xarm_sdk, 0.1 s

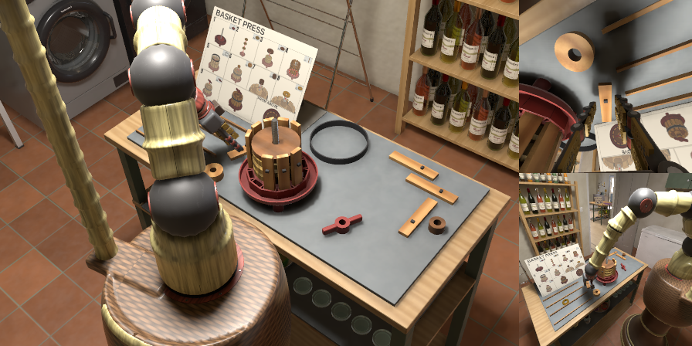R 588 282 70, 40 -25 -88, 53 85 0, 39. Base. Camera -533 -540 1315, 59 39 -71, 49 -87 -7
arm.set_servo_cartesian([588.0, 282.2, 70.4, 180.0, 27.9, 147.8])
arm.set_gripper_position(249)
base.move(0.0, 0.0, 0.0)

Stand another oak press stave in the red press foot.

arm.set_servo_cartesian([588.1, 282.6, 60.7, 180.0, 27.9, 147.8])
base.move(0.0, -0.2, 0.0)
